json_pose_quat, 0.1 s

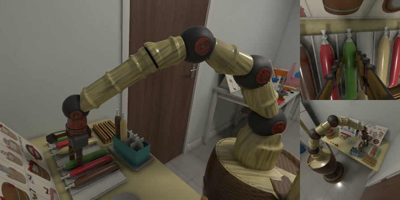R 755 176 41, 21 -19 -96, 74 -60 29, 29. Base. Camera 392 662 540, 15 -92 -37, -98 -19 7
{"arm": {"position": [0.755, 0.176, 0.041], "rotation": [0.136, 0.894, 0.424, 0.056], "gripper": 0.029}, "base": [0.000, 0.000, 0.000]}

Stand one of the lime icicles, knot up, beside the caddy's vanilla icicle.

{"arm": {"position": [0.755, 0.176, 0.055], "rotation": [0.139, 0.893, 0.424, 0.058], "gripper": 0.000}}
